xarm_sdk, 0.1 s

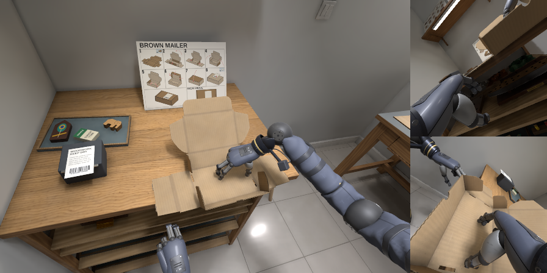R 585 -69 846, 2 1 -100, 15 99 1, 89, tips 15 -5 124, 24 99 125, 6 99 125, -10 40 66, -22 39 60. L 448 175 762, 63 5 -77, -77 -8 -63, 57, tips 15 -11 125, 23 -82 126, 6 -83 126, -9 -41 66, -22 -40 59. Base. Camera 236 213 1437, 66 -28 -70, -28 -95 11
right.set_servo_cartesian([584.9, -69.0, 846.4, 179.4, 1.0, 171.3])
right.set_gripper_position(784)
right.move_thumb(14.8, -4.8, 124.2)
right.move_index(23.8, 98.5, 125.4)
right.move_middle(6.3, 99.0, 125.0)
right.move_ring(-9.6, 40.1, 65.8)
right.move_little(-21.5, 38.9, 59.6)
left.set_servo_cartesian([447.9, 174.8, 762.0, -140.7, -1.0, -84.6])
left.set_gripper_position(503)
left.move_thumb(15.1, -10.8, 124.8)
left.move_index(23.3, -82.5, 125.9)
left.move_middle(6.3, -82.8, 125.8)
left.move_ring(-9.5, -40.8, 66.2)
left.move_little(-21.7, -39.5, 59.3)
base.move(0.0, 0.0, 0.0)

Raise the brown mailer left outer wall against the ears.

right.set_servo_cartesian([582.3, -70.0, 834.9, 181.6, -0.1, 171.7])
right.set_gripper_position(788)
right.move_thumb(15.3, -4.4, 124.4)
right.move_index(24.3, 98.7, 125.5)
right.move_middle(8.2, 100.1, 126.5)
right.move_ring(-9.6, 40.1, 66.6)
right.move_little(-21.0, 38.9, 60.4)
left.set_servo_cartesian([462.2, 171.3, 750.1, -137.6, -0.1, -79.9])
left.set_gripper_position(475)
left.move_thumb(15.1, -15.4, 124.3)
left.move_index(23.3, -79.3, 124.9)
left.move_middle(6.3, -79.8, 125.3)
left.move_ring(-9.5, -40.8, 66.3)
left.move_little(-21.6, -39.5, 59.3)
